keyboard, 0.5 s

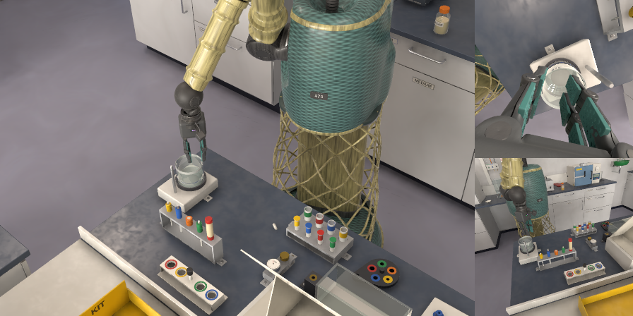R -198 1376 1569, 0 100 0, -99 0 -13, 31. Base. Camera 1556, -3 67 74, 100 5 0

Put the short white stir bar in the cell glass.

> d95 f20 s65 q6
